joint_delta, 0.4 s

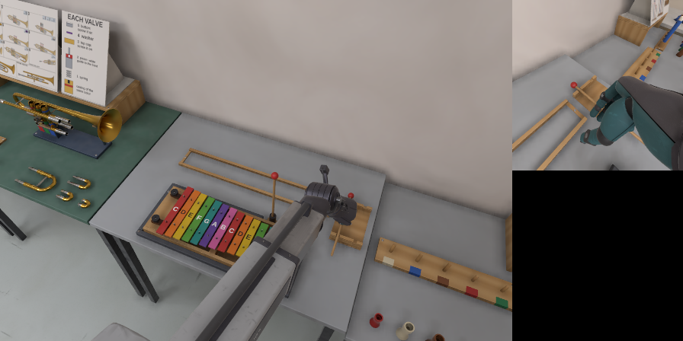R joints -11 74 135 -18 -44 83, 754 127 82, 22 44 -87, 61 -76 -22, 24, tips 14 5 125, 21 43 115, 5 43 114, -8 26 70, -18 29 63. Torso joints 701. Base. Camera 130 -120 1000, 48 44 -76, 68 -73 1

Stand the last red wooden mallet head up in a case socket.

R463517639298178613501t500501500m500501500r500500499l501501502 B500500500
